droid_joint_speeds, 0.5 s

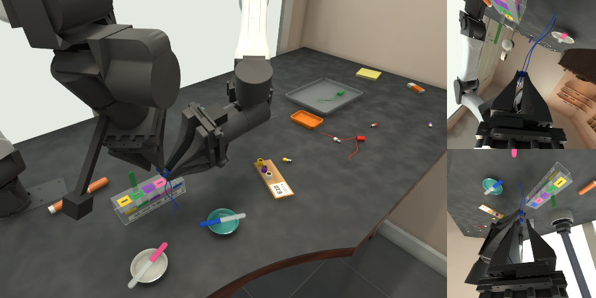R joints 38 8 87 81 59 -100, 289 -59 161, -27 44 -86, -68 -72 -15, 20. L joints 37 -2 142 -32 39 0, 276 -30 120, 0 -98 -20, 97 5 -24, 13. Camera 623 -146 447, -66 43 -61, 54 84 0

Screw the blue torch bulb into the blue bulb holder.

[0.00, -0.09, 0.15, -0.10, 0.00, -0.27, 0.70, 0.00, 0.00, 0.00, 0.00, 0.00, 0.00, 0.96]
